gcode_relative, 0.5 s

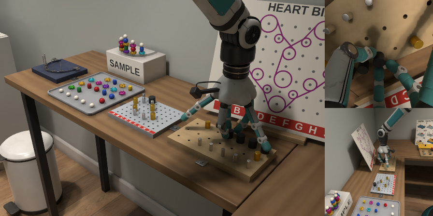R 685 -179 839, 0 0 -100, 99 12 0, 25, tips 0 -21 146, 112 -37 129, 12 17 147, -12 17 147, -108 -35 133. Base. Camera 53 -538 1280, 64 60 -47, 68 -73 -1

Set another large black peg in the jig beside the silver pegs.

G91 G1 X0.0 Y0.5 Z0.0 A0.0 B0.0 C0.0 S2.3
M100 (thumb) 0.0 2.3 -0.6
M100 (middle) -1.5 -3.3 -1.2
M100 (ring) 1.4 -1.5 -0.5
